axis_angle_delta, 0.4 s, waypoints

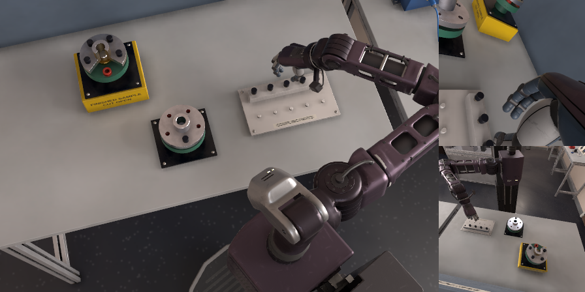R 388 -340 992, 0 0 -100, 94 35 1, 25, tips 13 20 104, 20 58 105, 5 58 105, -8 33 56, -18 33 50. Base. Camera -19 200 2195, 28 -23 -93, -62 -78 0

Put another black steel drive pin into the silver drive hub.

position: -0.7 -6.5 -4.5; rotation: -0.03 0.03 -1.00 7.5; gripper: 2.5; thumb: 0.0 0.0 0.0; middle: 0.0 0.0 0.0; ring: 0.0 0.0 0.0; little: 0.0 0.0 -0.2
base: 0.0 0.0 0.0
